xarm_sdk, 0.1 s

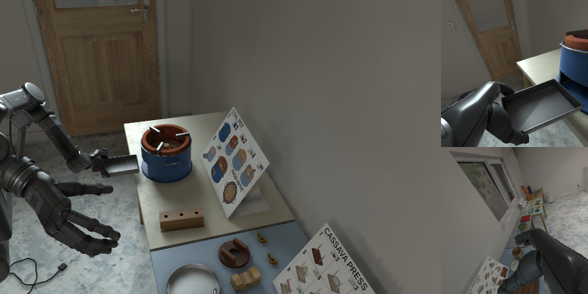R 298 -446 677, 89 -9 -46, -11 -99 -2, 96, tips 15 -12 123, 21 106 124, 4 106 125, -13 107 122, -28 104 102. L 374 449 52, 44 11 -89, -10 -98 -17, 84, tips 14 2 124, 23 -97 125, 6 -97 125, -10 -43 56, -22 -41 51. Base. Camera 267 -957 1194, 34 72 -60, 92 -39 5
right.set_servo_cartesian([298.0, -445.7, 677.1, -177.8, -62.8, -8.2])
right.set_gripper_position(850)
right.move_thumb(14.9, -12.1, 123.1)
right.move_index(21.1, 105.7, 124.2)
right.move_middle(3.9, 106.3, 125.3)
right.move_ring(-12.5, 106.7, 121.6)
right.move_little(-28.2, 104.4, 102.2)
left.set_servo_cartesian([374.2, 449.1, 52.3, -169.2, -25.1, -10.2])
left.set_gripper_position(743)
left.move_thumb(13.9, 2.1, 124.4)
left.move_index(23.3, -96.6, 125.1)
left.move_middle(5.9, -97.0, 124.9)
left.move_ring(-10.0, -42.6, 56.0)
left.move_little(-22.0, -41.4, 50.8)
base.move(0.0, 0.0, 0.0)

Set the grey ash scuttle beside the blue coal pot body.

right.set_servo_cartesian([297.5, -445.7, 677.2, -177.9, -62.8, -8.0])
right.move_thumb(14.9, -12.0, 123.1)
left.set_servo_cartesian([395.6, 446.4, 52.0, -168.0, -24.9, -10.2])
left.set_gripper_position(616)
left.move_thumb(16.9, -35.9, 122.4)
left.move_index(22.0, -74.7, 126.0)
left.move_middle(5.6, -79.0, 123.9)
left.move_ring(-10.5, -42.1, 56.5)
left.move_little(-21.6, -41.4, 50.7)
